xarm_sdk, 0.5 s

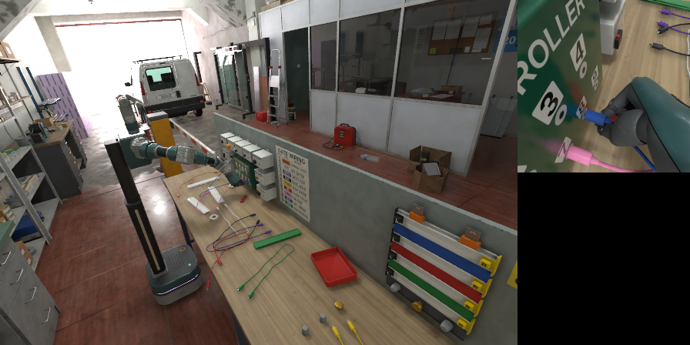R 596 -373 941, 55 16 -82, 0 -98 -20, 0, tips 10 44 124, 18 51 125, 6 45 62, -10 43 56, -22 42 51. Base. Camera -6 -1808 1763, 41 80 -44, 86 -50 -11
arm.set_servo_cartesian([595.9, -373.1, 941.3, -166.5, -32.6, -7.6])
arm.set_gripper_position(0)
arm.move_thumb(9.7, 44.1, 123.7)
arm.move_index(17.6, 50.6, 125.4)
arm.move_middle(6.3, 45.0, 62.2)
arm.move_ring(-10.1, 43.2, 55.5)
arm.move_little(-22.1, 42.2, 50.6)
base.move(0.0, 0.0, 0.0)

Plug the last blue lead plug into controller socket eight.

arm.set_servo_cartesian([590.4, -372.3, 941.9, -166.6, -32.5, -7.3])
arm.set_gripper_position(2)
arm.move_thumb(16.7, 61.4, 117.1)
arm.move_index(20.0, 31.6, 116.9)
arm.move_middle(6.3, 45.0, 62.4)
arm.move_ring(-10.2, 43.5, 55.4)
arm.move_little(-21.4, 41.4, 51.1)
base.move(0.4, 0.0, 0.1)
